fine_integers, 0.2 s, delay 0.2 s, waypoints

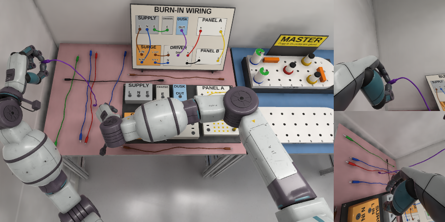R 679 215 159, 25 -43 -87, 86 52 0, 33, tips 21 31 153, 34 84 155, 9 85 155. L 832 420 425, 59 -47 -66, -77 -9 -63, 0, tips 24 -45 133, 27 -70 135, 9 -56 79. Base. Camera 216 198 1201, 38 -18 -91, -28 -96 7
67907,21547,15897,13116,23253,-3512,3294,2131,3116,15336,3400,8443,15462,911,8457,15485,83248,41958,42547,-18593,20256,-12389,0,2435,-4517,13283,2721,-6965,13489,890,-5556,7899,0,0,0

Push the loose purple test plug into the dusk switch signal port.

67946,21460,15828,13114,23300,-3404,3263,2146,3106,15334,3396,8448,15460,907,8462,15481,84042,39330,42811,-18743,20005,-12339,0,2639,-5584,12837,2929,-5905,12873,892,-5565,7901,-43,36,-4
